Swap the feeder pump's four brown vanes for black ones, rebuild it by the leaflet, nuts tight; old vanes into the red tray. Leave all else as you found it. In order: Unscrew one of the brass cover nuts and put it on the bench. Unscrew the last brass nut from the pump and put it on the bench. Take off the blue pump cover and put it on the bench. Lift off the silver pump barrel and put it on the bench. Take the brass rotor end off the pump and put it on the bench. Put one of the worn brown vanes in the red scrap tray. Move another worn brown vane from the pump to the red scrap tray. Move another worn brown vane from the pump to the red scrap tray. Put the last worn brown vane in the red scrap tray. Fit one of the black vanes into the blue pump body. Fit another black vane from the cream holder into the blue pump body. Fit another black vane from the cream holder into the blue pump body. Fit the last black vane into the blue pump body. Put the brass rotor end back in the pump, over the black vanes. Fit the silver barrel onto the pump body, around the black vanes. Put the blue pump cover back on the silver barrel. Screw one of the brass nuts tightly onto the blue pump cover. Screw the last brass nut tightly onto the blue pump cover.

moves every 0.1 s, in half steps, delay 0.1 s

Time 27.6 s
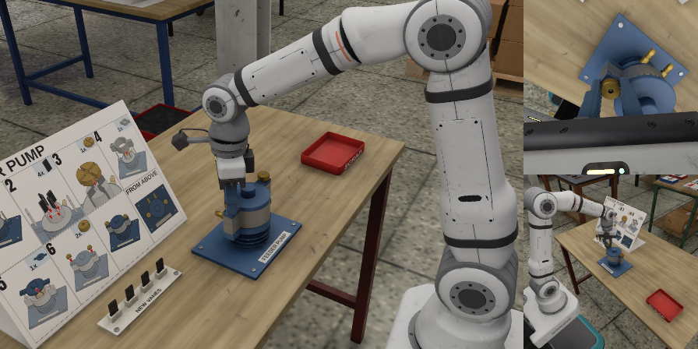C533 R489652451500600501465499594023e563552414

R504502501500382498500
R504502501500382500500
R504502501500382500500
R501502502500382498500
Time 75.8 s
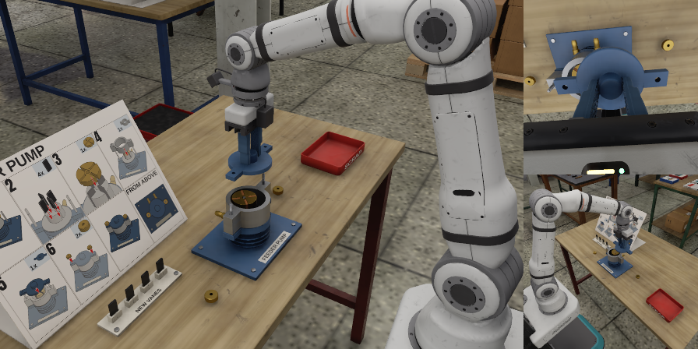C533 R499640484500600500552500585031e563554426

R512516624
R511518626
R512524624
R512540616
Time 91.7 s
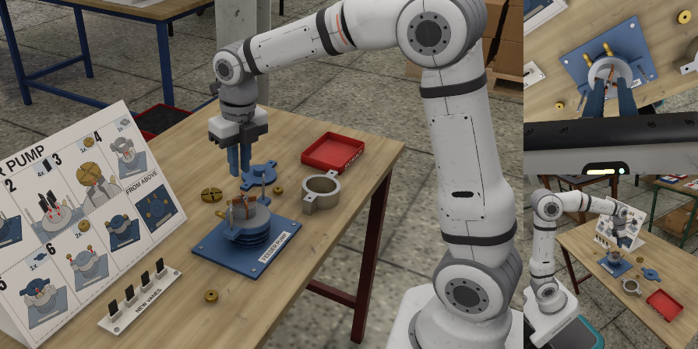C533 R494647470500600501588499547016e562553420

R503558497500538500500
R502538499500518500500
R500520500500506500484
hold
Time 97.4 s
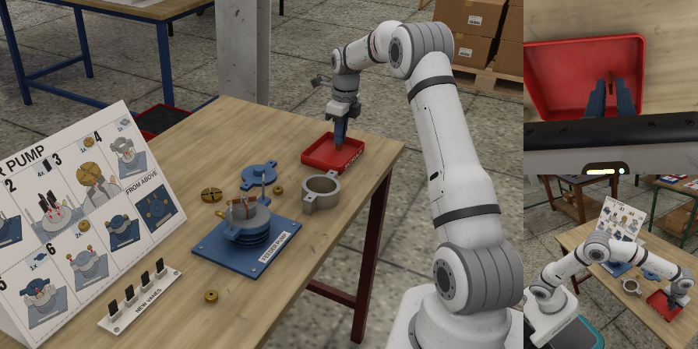C533 R559674559500600500556500583013e575580474

R476422461500512500500
R455426430500518500500
R438442405500522500500
R433460392500522500500
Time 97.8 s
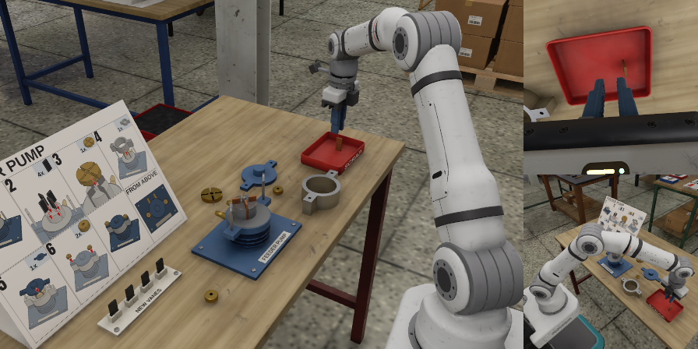C533 R552659549500600501564499577016e573569461

R430472387498522500500
R428472386498522501500
R426472386498522501500
R428474386498522500500
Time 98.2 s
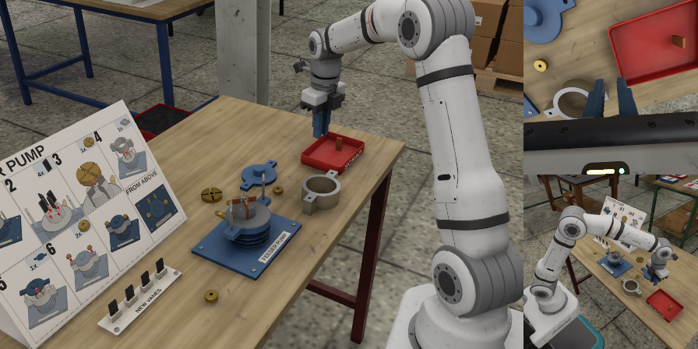C533 R538653526500600501575499566016e570559444

R426474386498522500500
R426474386498522500500
R428474386498522501500
R428474386500522502500
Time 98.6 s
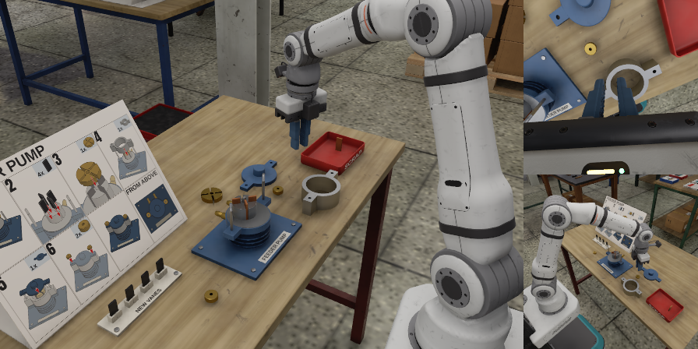C533 R522648503501600501584499554016e570554429

R428474386500522500500
R426474386498522500500
R424478387498522500500
R427490390498522501500
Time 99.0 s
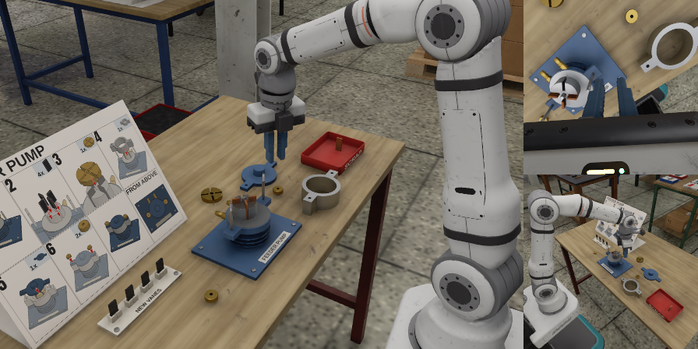C533 R507643480500600501592499540016e570551418

R440524406498520501500
R456560428498520501500
R474576461498514500500
R491566486500508500500
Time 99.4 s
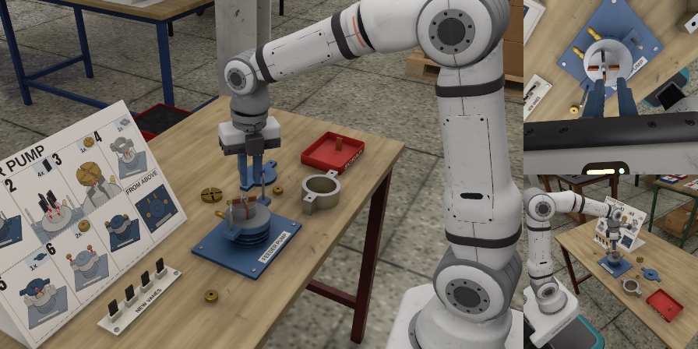C533 R496649462500600501597500526016e565551416

R500542500
R502522500500502502484
hold
R500502500
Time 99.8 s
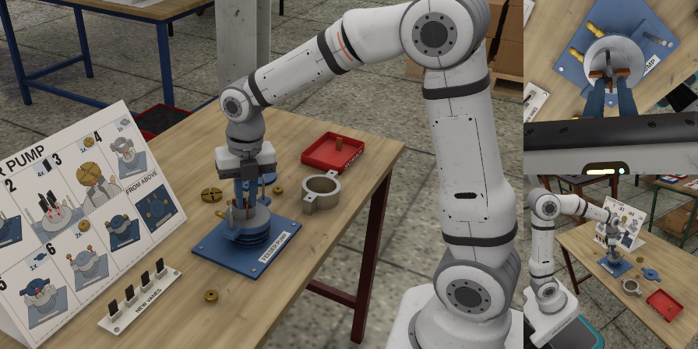C533 R496657461500600501597500524011e563552418

hold
hold
hold
R500476500
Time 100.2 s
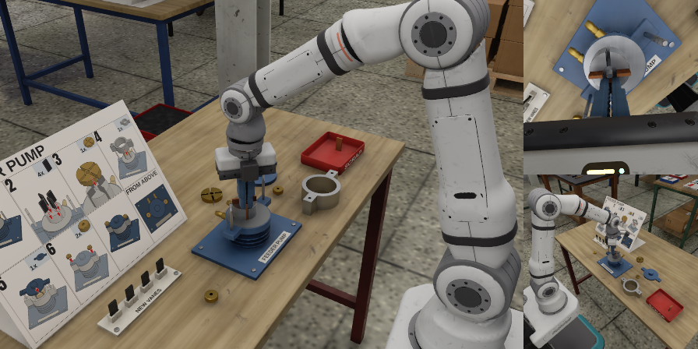C533 R496657462500600500597500524003e563552418

R500450500
R500424500500494500500
R501414504500490500500
R511410523500484500500
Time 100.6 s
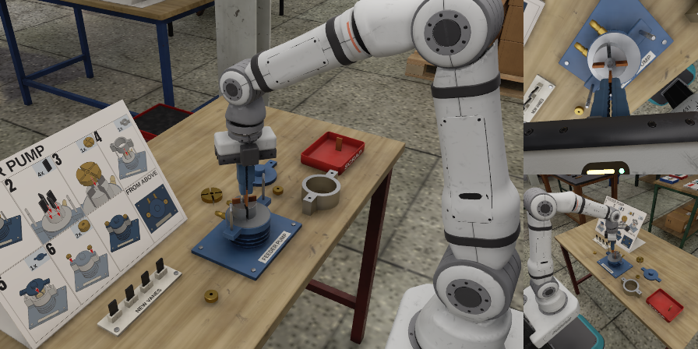C533 R496644462500600500596500527003e568551415

R526416545500482500500
R546454573500480500500
R560494592500480500500
R566524604500480498500
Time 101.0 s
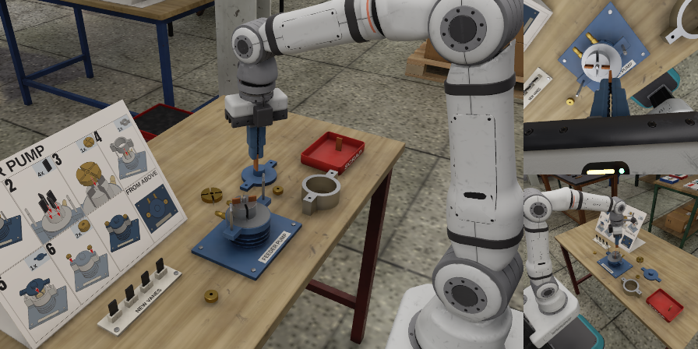C533 R504634475499600500592501540003e572550416

R565530606500480498500
R567532606502478499500
R567532606502478500500
R568532604502480500500
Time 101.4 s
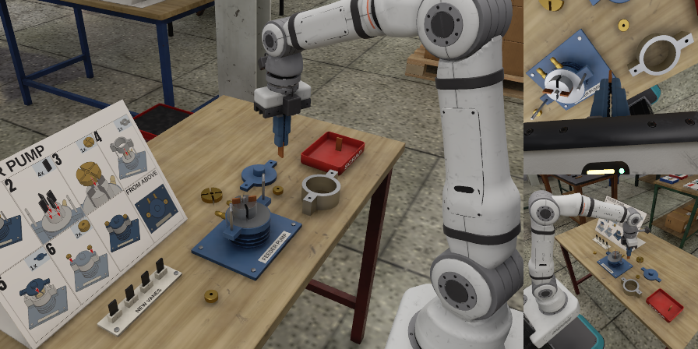C533 R518640496500600500585500553003e571552426

R566532604502480500500
R565532606502480499500
R567532606500480498500
R567532606500480498500
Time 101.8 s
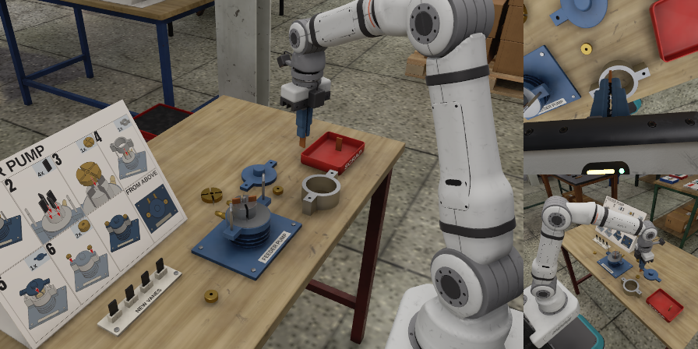C533 R532646518500600500576500565003e571557439

R568532604502480500500
R568532604502478500500
R566534604502478500500
R562542601502480499500
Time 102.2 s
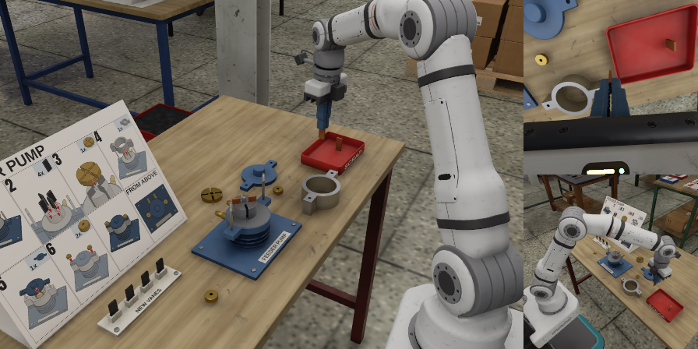C533 R546652539499600500565501576003e573565455

R556550592502482499500
R540554565502484500500
R524552539502488500500
R509534514
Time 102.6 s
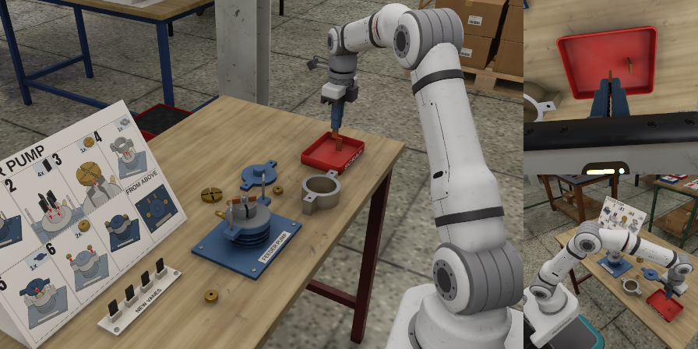C533 R555662553499600500557500582003e575574467

hold
hold
hold
R500520500
